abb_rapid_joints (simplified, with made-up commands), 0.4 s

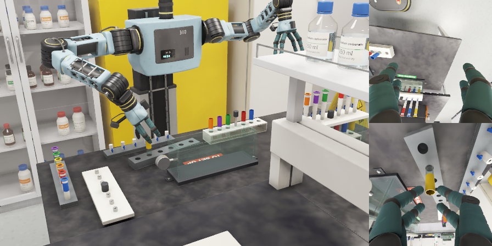R joints 104 84 -119 111 114 -60 -151, 419 -290 105, 8 49 -87, -98 21 2, 23, tips 19 -20 131, 19 20 131, -19 20 131, -19 -19 131. L joints 127 107 -94 121 93 -107 -75, 340 461 293, 26 0 -97, 0 100 0, 112, tips 19 66 131, 19 -66 131, -19 -66 131, -19 66 131. Torso joints 687. Base. Camera 1462 -810 615, -78 49 -38, 54 84 -3
T_ROB_R: MoveAbsJ [104.0,84.3,-118.9,110.9,113.5,-59.7,-151.4], v10, fine, tool0;
T_ROB_R: g_MoveTo 23.1;
T_ROB_R: Set_thumb [18.6,-19.5,130.9];
T_ROB_R: Set_index [18.6,19.8,130.9];
T_ROB_R: Set_middle [-18.6,19.8,130.9];
T_ROB_R: Set_ring [-18.6,-19.1,130.9];
T_ROB_L: MoveAbsJ [126.7,107.1,-94.0,121.0,93.3,-107.5,-75.3], v10, fine, tool0;
T_ROB_L: g_MoveTo 111.7;
T_ROB_L: Set_thumb [18.6,66.1,131.0];
T_ROB_L: Set_index [18.6,-66.1,131.0];
T_ROB_L: Set_middle [-18.6,-66.1,131.0];
T_ROB_L: Set_ring [-18.6,66.1,131.0];
Set_torso [686.8];
Set_base [0.0,0.0,0.0];

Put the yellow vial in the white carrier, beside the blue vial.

T_ROB_R: MoveAbsJ [103.6,84.2,-119.0,110.9,113.3,-59.1,-151.5], v10, fine, tool0;
T_ROB_R: g_MoveTo 17.5;
T_ROB_R: Set_thumb [18.6,-14.5,130.9];
T_ROB_R: Set_index [18.6,14.8,130.9];
T_ROB_R: Set_middle [-18.6,14.8,130.9];
T_ROB_R: Set_ring [-18.6,-14.1,130.9];
